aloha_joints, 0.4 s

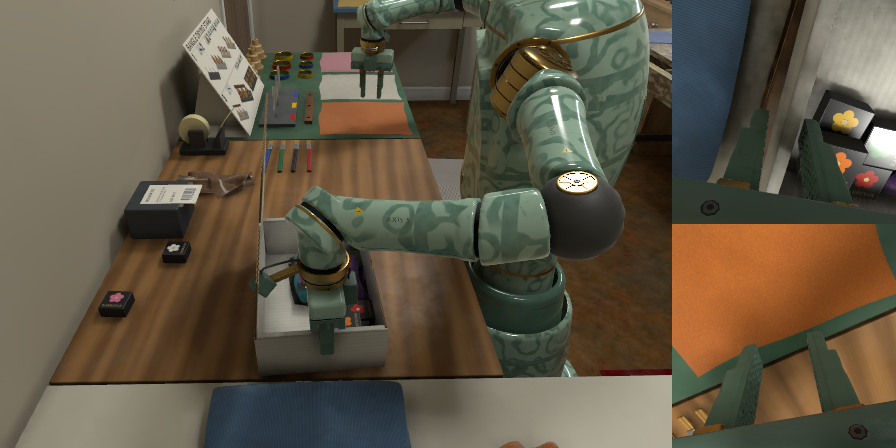R joints 94 76 -91 119 116 -102 -15, 418 -368 113, 0 -1 -100, -100 1 0, 35. L joints 123 99 -125 108 112 -95 56, 349 530 72, -1 0 -100, 30 -95 0, 24. Torso joints 268. Base. Camera 224 1051 648, 17 -81 -57, -98 -20 0
[2.148, 1.725, -2.190, 1.877, 1.946, -1.651, 0.984, 0.22, 1.635, 1.334, -1.588, 2.072, 2.024, -1.775, -0.262, 0.32, 0.268, 0.000, 0.000, 0.000]

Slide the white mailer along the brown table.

[2.148, 1.722, -2.193, 1.874, 1.945, -1.646, 0.982, 0.18, 1.635, 1.334, -1.588, 2.072, 2.024, -1.774, -0.262, 0.32, 0.268, 0.000, 0.000, 0.000]
